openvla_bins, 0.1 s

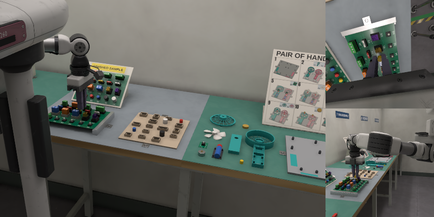R -294 -13 1319, -5 91 41, -28 39 -88, 12. Camera 1427, 5 -91 -41

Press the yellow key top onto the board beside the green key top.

113 130 126 128 128 128 0
